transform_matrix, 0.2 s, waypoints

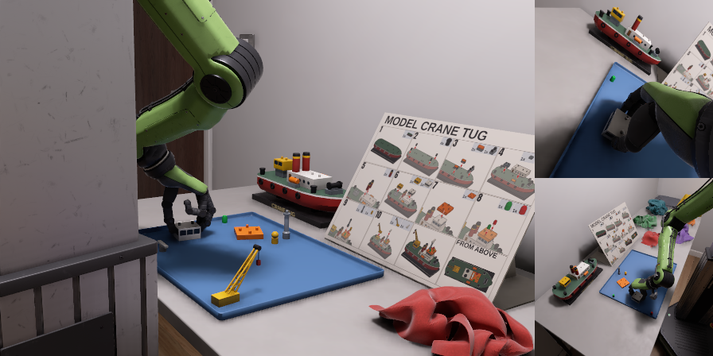R 196 -465 29, 0 1 -100, -32 -95 0, 42, tips 15 17 124, 24 74 125, 6 74 125, -10 40 63. Base. Camera -737 274 397, 67 -71 -22, -72 -69 2
matrix: 0.946 -0.325 -0.004 0.196 -0.325 -0.946 0.005 -0.465 -0.006 -0.004 -1.000 0.029; gripper: 0.042; thumb: 0.015 0.017 0.124; index: 0.024 0.074 0.125; middle: 0.006 0.074 0.125; ring: -0.010 0.040 0.063
base: 0.000 0.000 0.000

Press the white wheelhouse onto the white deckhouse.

matrix: 0.957 -0.291 -0.007 0.198 -0.291 -0.956 -0.019 -0.467 -0.001 0.020 -1.000 0.053; gripper: 0.027; thumb: 0.018 0.053 0.113; index: 0.022 0.056 0.121; middle: 0.006 0.055 0.119; ring: -0.010 0.040 0.060
